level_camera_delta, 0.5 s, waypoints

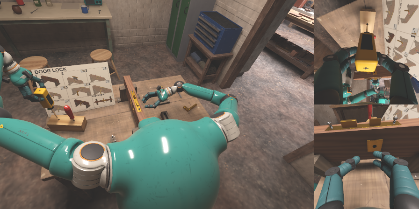R 9 713 629, -85 43 -30, -33 1 94, 30, tips 0 -24 145, 12 23 147, -12 23 146. L -498 578 516, 34 94 0, -2 1 100, 36, tips 0 26 145, 12 -27 146, -12 -27 146. Base. Camera 856, 8 75 66, 99 -11 0

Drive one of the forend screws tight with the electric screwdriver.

R500500500t500500500i500500500m500500500 L516453506500493500485t500476491i500519494m500519494 B500500500
